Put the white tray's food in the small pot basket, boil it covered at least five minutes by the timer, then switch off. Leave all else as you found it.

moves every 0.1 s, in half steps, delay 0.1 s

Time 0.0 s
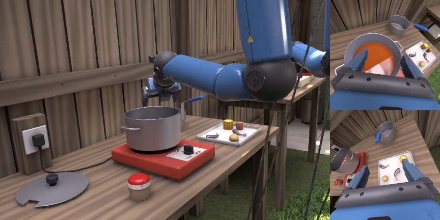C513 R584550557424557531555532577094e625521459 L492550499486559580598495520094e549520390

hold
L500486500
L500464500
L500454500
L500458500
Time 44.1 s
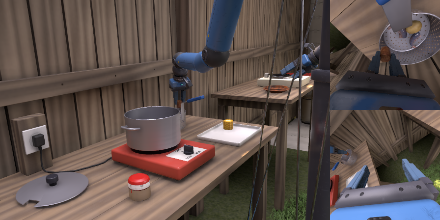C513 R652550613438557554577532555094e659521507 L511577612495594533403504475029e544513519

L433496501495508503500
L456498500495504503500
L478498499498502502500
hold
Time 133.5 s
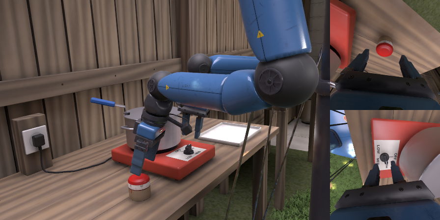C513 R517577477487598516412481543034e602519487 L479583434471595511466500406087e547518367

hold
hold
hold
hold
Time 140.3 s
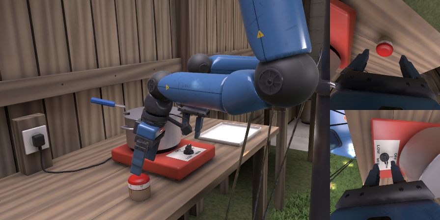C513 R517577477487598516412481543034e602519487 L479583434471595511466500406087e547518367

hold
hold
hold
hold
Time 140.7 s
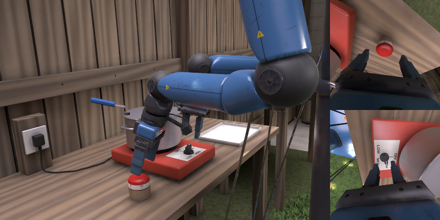C513 R517577477487598516412481543034e602519487 L479583434471595511466500406087e547518367

hold
hold
hold
hold
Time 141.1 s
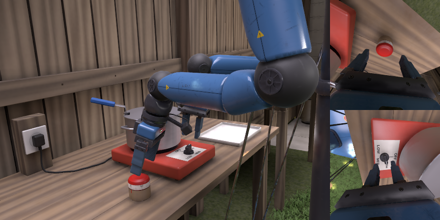C513 R517577477487598516412481543034e602519487 L479583434471595511466500406087e547518367

hold
hold
hold
hold
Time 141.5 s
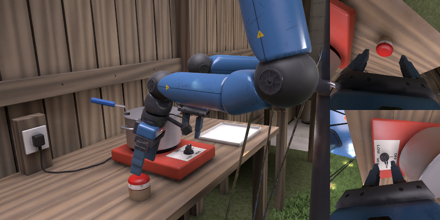C513 R517577477487598516412481543034e602519487 L479583434471595511466500406087e547518367

hold
hold
hold
hold
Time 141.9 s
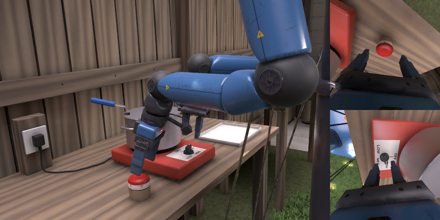C513 R517577477487598516412481543034e602519487 L479583434471595511466500406087e547518367

hold
hold
hold
hold
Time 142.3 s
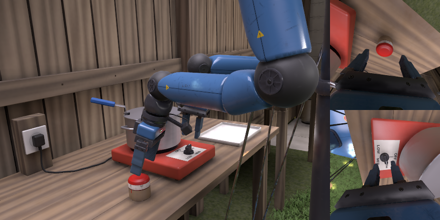C513 R517577477487598516412481543034e602519487 L479583434471595511466500406087e547518367

hold
hold
hold
hold
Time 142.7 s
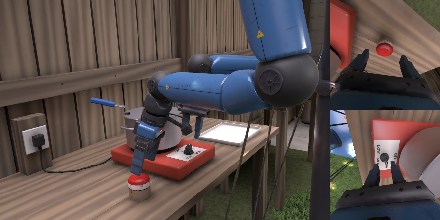C513 R517577477487598516412481543034e602519487 L479583434471595511466500406087e547518367

hold
hold
hold
hold
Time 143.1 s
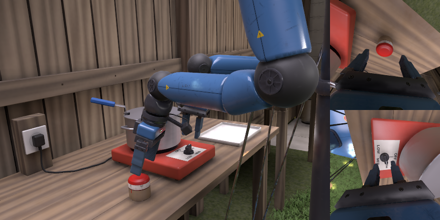C513 R517577477487598516412481543034e602519487 L479583434471595511466500406087e547518367

hold
hold
hold
hold
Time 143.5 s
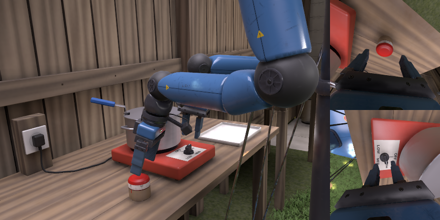C513 R517577477487598516412481543034e602519487 L479583434471595511466500406087e547518367

hold
hold
hold
hold
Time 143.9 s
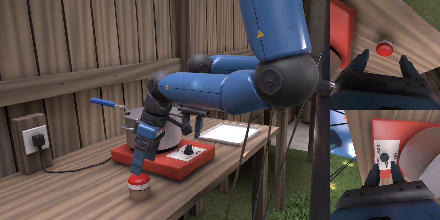C513 R517577477487598516412481543034e602519487 L479583434471595511466500406087e547518367

hold
hold
hold
hold
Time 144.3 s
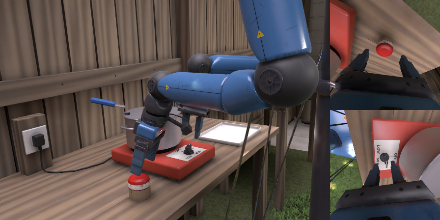C513 R517577477487598516412481543034e602519487 L479583434471595511466500406087e547518367

hold
hold
hold
hold
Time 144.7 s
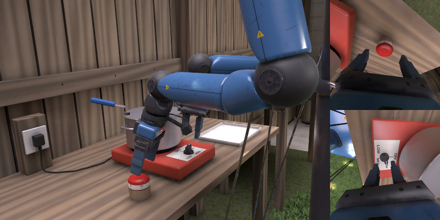C513 R517577477487598516412481543034e602519487 L479583434471595511466500406087e547518367

hold
hold
hold
hold
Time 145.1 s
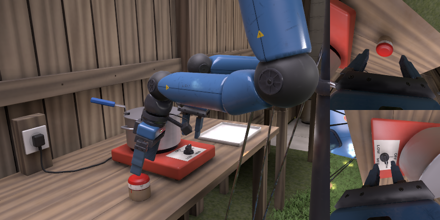C513 R517577477487598516412481543034e602519487 L479583434471595511466500406087e547518367

hold
hold
hold
hold
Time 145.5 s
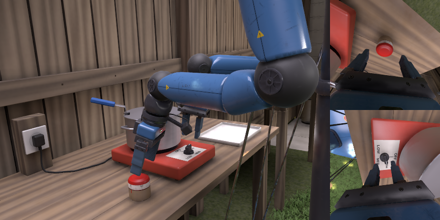C513 R517577477487598516412481543034e602519487 L479583434471595511466500406087e547518367

hold
hold
hold
hold
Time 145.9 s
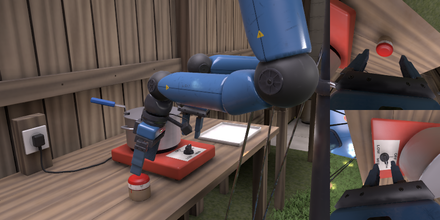C513 R517577477487598516412481543034e602519487 L479583434471595511466500406087e547518367

hold
hold
hold
hold
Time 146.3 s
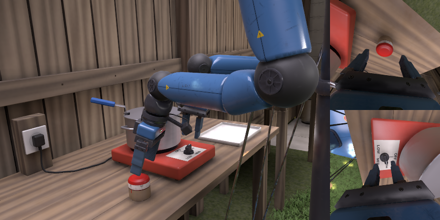C513 R517577477487598516412481543034e602519487 L479583434471595511466500406087e547518367

hold
hold
hold
hold
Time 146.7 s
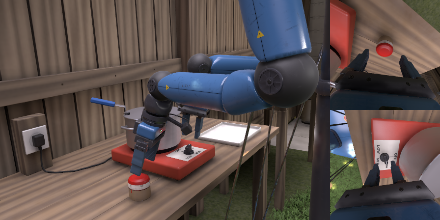C513 R517577477487598516412481543034e602519487 L479583434471595511466500406087e547518367

hold
hold
hold
hold
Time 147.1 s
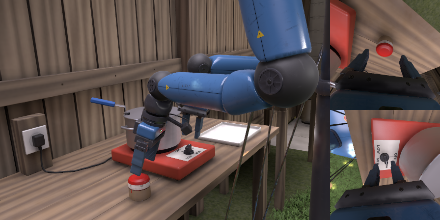C513 R517577477487598516412481543034e602519487 L479583434471595511466500406087e547518367

hold
hold
hold
hold
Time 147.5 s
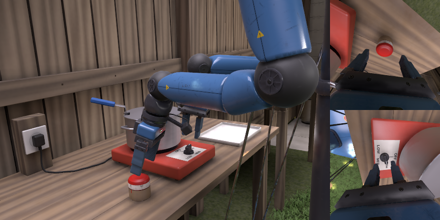C513 R517577477487598516412481543034e602519487 L479583434471595511466500406087e547518367

hold
hold
hold
hold
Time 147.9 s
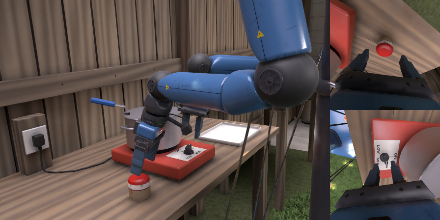C513 R517577477487598516412481543034e602519487 L479583434471595511466500406087e547518367

hold
hold
hold
hold
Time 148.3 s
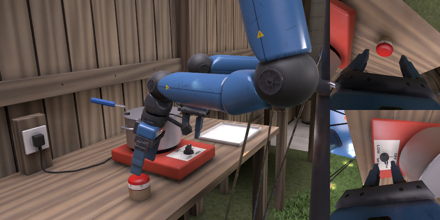C513 R517577477487598516412481543034e602519487 L479583434471595511466500406087e547518367

hold
hold
hold
hold
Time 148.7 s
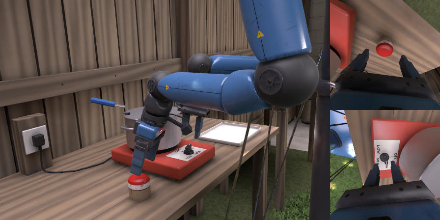C513 R517577477487598516412481543034e602519487 L479583434471595511466500406087e547518367

hold
hold
hold
hold
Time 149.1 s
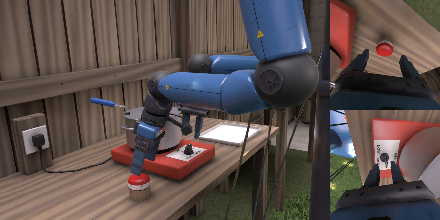C513 R517577477487598516412481543034e602519487 L479583434471595511466500406087e547518367

hold
hold
hold
hold
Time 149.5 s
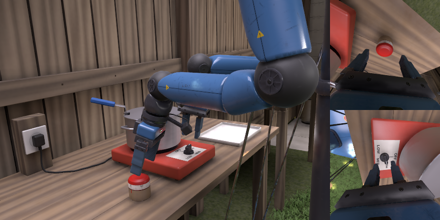C513 R517577477487598516412481543034e602519487 L479583434471595511466500406087e547518367

hold
hold
hold
hold
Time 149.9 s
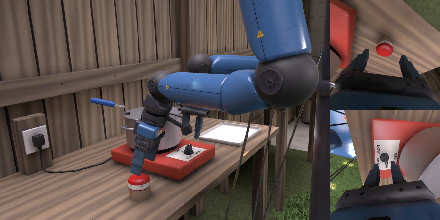C513 R517577477487598516412481543034e602519487 L479583434471595511466500406087e547518367

hold
hold
hold
hold
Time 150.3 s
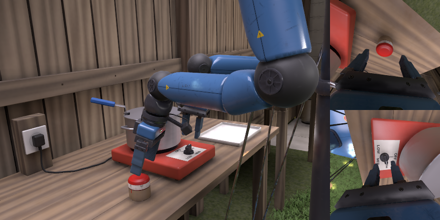C513 R517577477487598516412481543034e602519487 L479583434471595511466500406087e547518367

hold
hold
hold
hold
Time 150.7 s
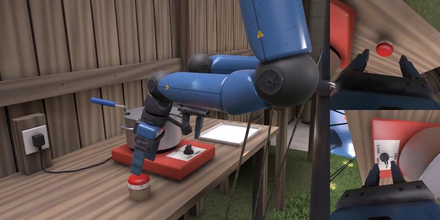C513 R517577477487598516412481543034e602519487 L479583434471595511466500406087e547518367

hold
hold
hold
hold
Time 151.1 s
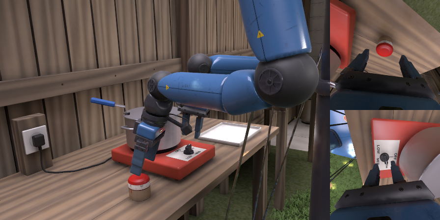C513 R517577477487598516412481543034e602519487 L479583434471595511466500406087e547518367

hold
hold
hold
hold
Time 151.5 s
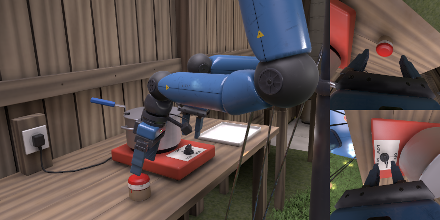C513 R517577477487598516412481543034e602519487 L479583434471595511466500406087e547518367

hold
hold
hold
hold
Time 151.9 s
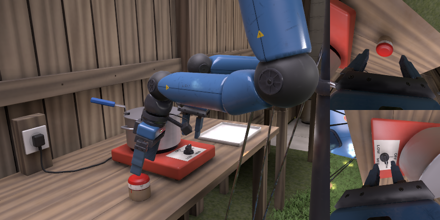C513 R517577477487598516412481543034e602519487 L479583434471595511466500406087e547518367

hold
hold
hold
hold
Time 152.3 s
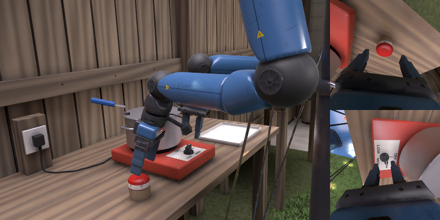C513 R517577477487598516412481543034e602519487 L479583434471595511466500406087e547518367

hold
hold
hold
hold
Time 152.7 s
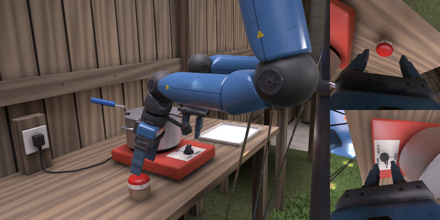C513 R517577477487598516412481543034e602519487 L479583434471595511466500406087e547518367

hold
hold
hold
hold
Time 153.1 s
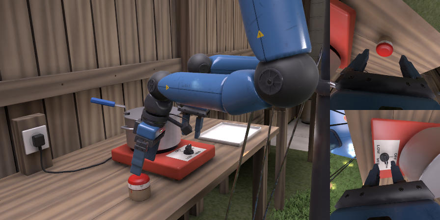C513 R517577477487598516412481543034e602519487 L479583434471595511466500406087e547518367

hold
hold
hold
hold
